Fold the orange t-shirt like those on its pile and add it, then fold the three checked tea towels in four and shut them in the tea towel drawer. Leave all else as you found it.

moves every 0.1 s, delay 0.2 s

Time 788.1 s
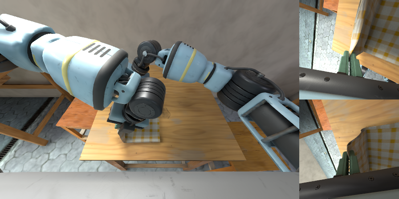C552 R474588335448585495585553500004e568552299 L471589288447585506585553500005e429514296 E500552

R523519501500500499500 L523520499500499499500
R522522501500500499500 L522522500500500498500
R521523501 L521523500
R520523501500500499500 L520523500
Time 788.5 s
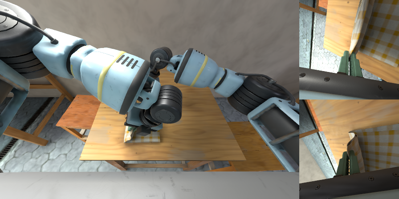C552 R484595335448585495586552500004e577556297 L482595288448585505585552500005e441520298 E500552

R521522501 L520522500500500499500
R521521501500500499500 L520522499500500498500
R521521501 L520522499e520514498
R520523501500501498500 L520523500e521515497
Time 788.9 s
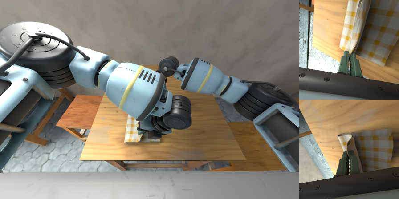C552 R493605335449586494586551500004e584560295 L491605288449586505586551500005e450527298 E500552

R520523501 L520523500500500499500e516523498
R519522501501500499500 L519522500500500498500
R517517501 L516517499
R512509501 L512510500
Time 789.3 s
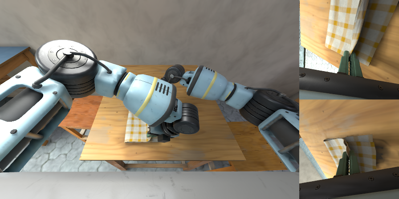C552 R502614335451587494587549500004e590564292 L500614288450587506587550500005e458535297 E500552

R506504501 L506505499
R502501501
hold
hold
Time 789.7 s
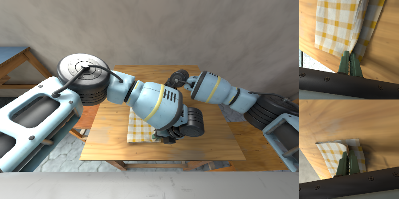C552 R507619335451587495587549500004e593566290 L505619288451587506587549500005e463539296 E500552

R496497501500500500514 L497499500500500500513
R494496501 L494498500
R494497500 L494498501
R498499500500500499500 L498499501499500499500
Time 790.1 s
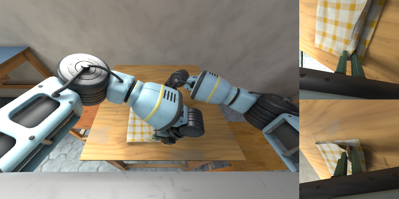C552 R507619335451587494587549500017e593566290 L504619288451587506587549500018e462539296 E500552

R503499500500500497500 L503499500499500497500
R506498500500501494504 L506498500500500494505
R509496500500500490500 L509496500500500491500
R511494500500500488504 L512493500499500488503
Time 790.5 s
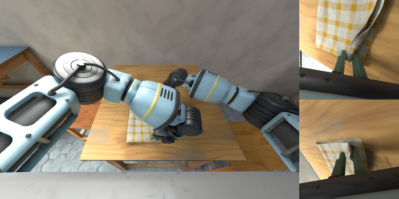C552 R507618335454589495589546500022e592565291 L504618288454589505589546500023e460539297 E500552

R512490500500500487500 L513491500499500487500
R512488499500500487500 L511488501500500487500
R508485500500500488500 L507485500500500488500
R503483500500500490503 L503483500500500490503e480489503
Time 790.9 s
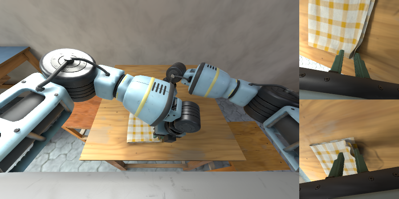C552 R512615335470595495595530500026e590560293 L509615288470595505595530500026e455537298 E500552

R499480499500499490500 L501480500500500490500e480485502
R498478499500499491500 L499478500500500491500e478488502
R497481500500500493500e487482506 L497481500500500493500e481492501
R498486500500500495500 L497487500500500495500e487493500
